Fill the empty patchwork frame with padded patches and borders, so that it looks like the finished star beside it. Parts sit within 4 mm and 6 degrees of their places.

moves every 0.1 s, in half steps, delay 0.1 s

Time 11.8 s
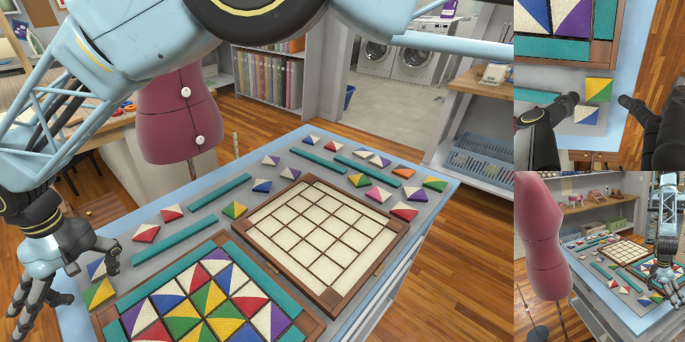C537 R401626325500600500427500432068t500453676i530623659m500544678r470624658e499497309

R503512497
R503512497
R502512500
R500510500
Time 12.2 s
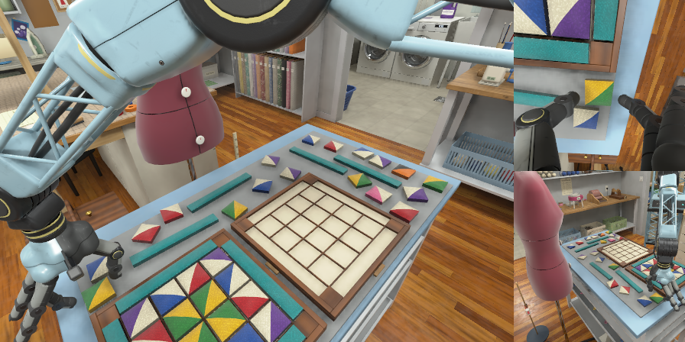C537 R401628324500600500427500432068t500453676i530623659m500544678r470624658e499498309

R500510500
R500510500
R500508500
R500508500
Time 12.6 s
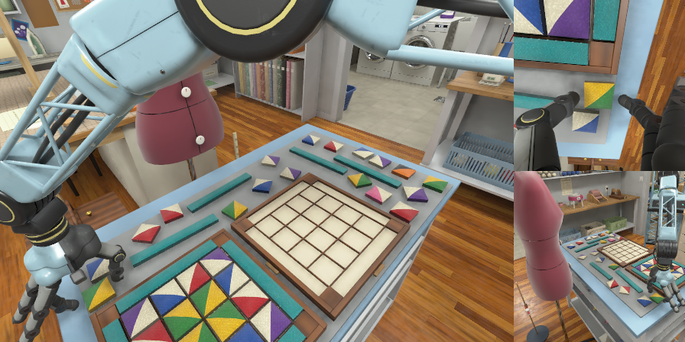C537 R402631324500600500427500432068t500453676i530623659m500544678r470624658e498500309

R500506500
R500506500
R500504500
R500506500
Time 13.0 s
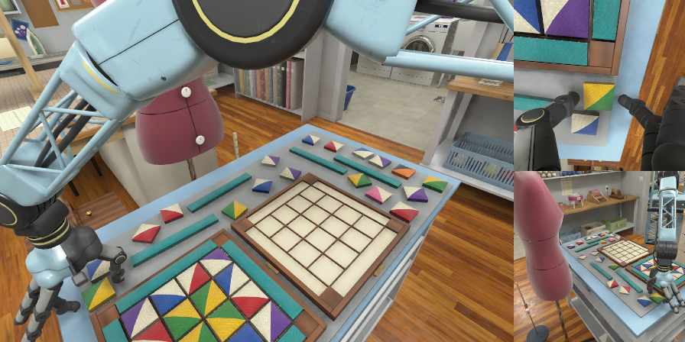C537 R401632324500600500427500432068t500453676i530623659m500544678r470624658e498501308

hold
R500504500
R500504500
R500506500
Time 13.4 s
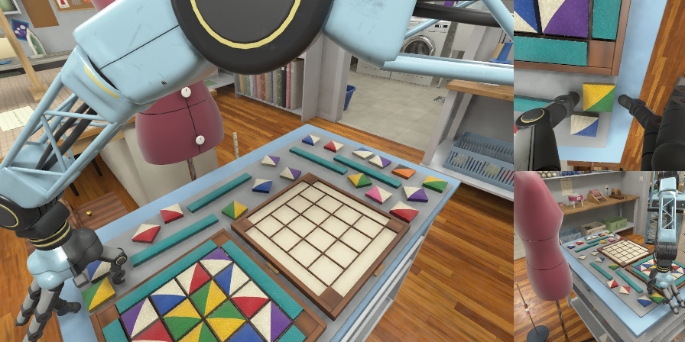C537 R401633324500600500427500432068t500453676i530623659m500544678r470624658e498502308

R500506500
R500500500
hold
hold
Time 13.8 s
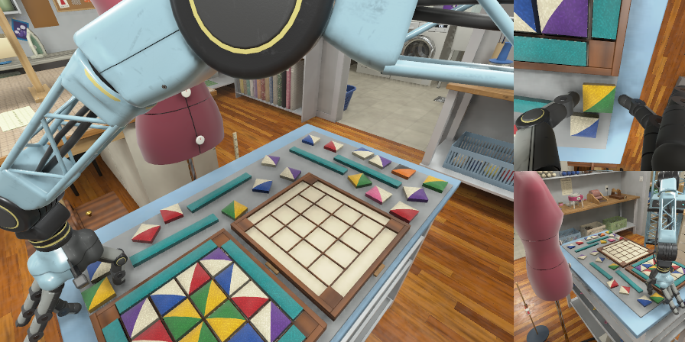C537 R401634324500600500427500432069t500452676i530623659m500544678r470624658e498503308

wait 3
R500498502t500502500i500502498m500498500
R500496502t500506500m500495500
Rt500509500m500491500
R500500500t500511500m500489500
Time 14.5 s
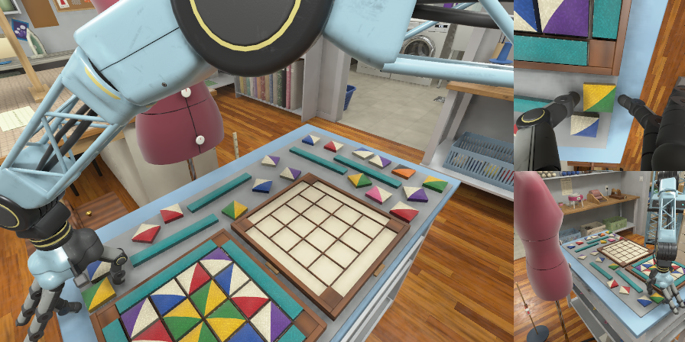C537 R401633324500600500427500432065t500454676i530622659m500543678r470624658e498502309

Rt500512500m500488500
R500498500t500505500m500498500
R502488500t500502499i500501499m500496499r500499501
R502476500500502500500i500498501r500496503
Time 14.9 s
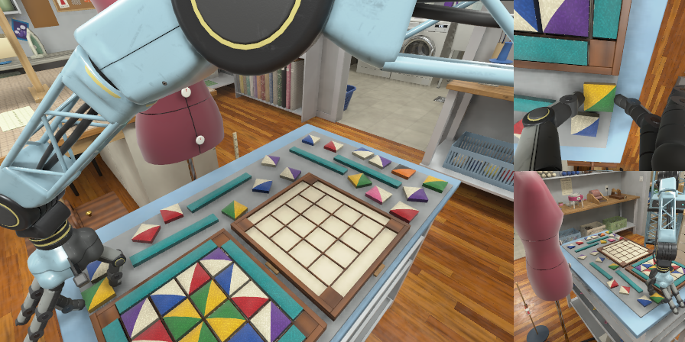C537 R401633324500600500427500432052t500462677i530622659m500537679r470624658e498502309

R509464502500504500500i500497502m500494498r500495504
R520460506500508500500i500498502r500495504
R542462513500516500500m500496499r500493505
R564466520500524498500
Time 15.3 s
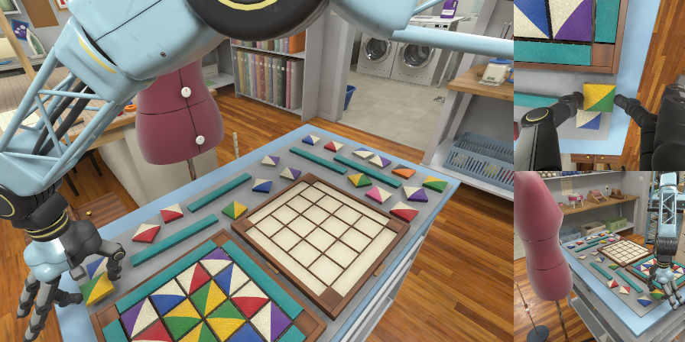C537 R403627325500600500425500434052t500460676i530615665m500536678r470619662e500495309

R585472527500528498500i500501499r500494504
R598480530498530500500
R606488532498532500500
R606492532500532498500
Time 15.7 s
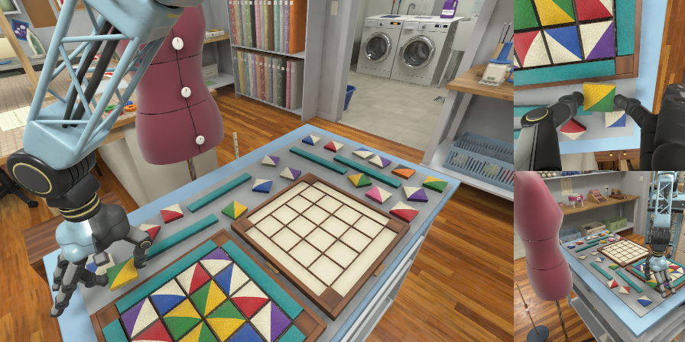C537 R420621329499600500413499450052t500460676i530614666m500536678r470612666e506476312

R604496531500532498500
R604500531500532498500
R604500533500534498500r500499501
R604500533500534498500
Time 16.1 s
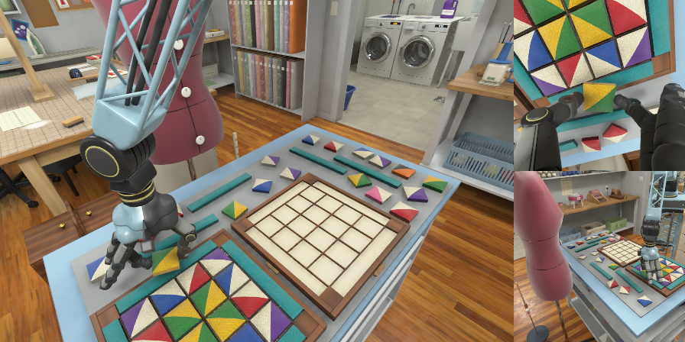C537 R443620336499600500404499473052t500460676i530613667m500536678r470612667e514462315

R604500531500532498500
R606500532500532498500
R604498533500532500500
R604498531500532500500
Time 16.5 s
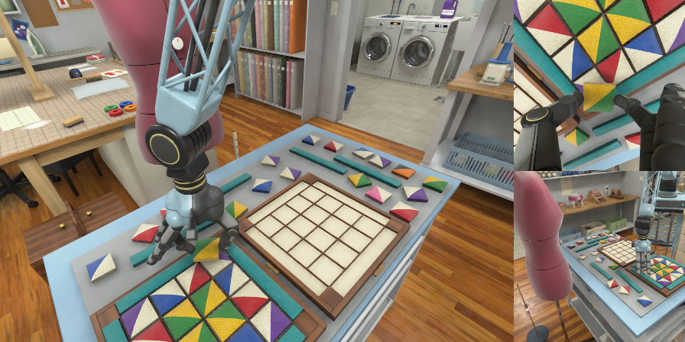C537 R465620342499600500400499497052t500460676i530613667m500536678r470611668e521452319

R604500531500532498500
R604500533500532498500
R604500533500532498500
R604500533500532500500
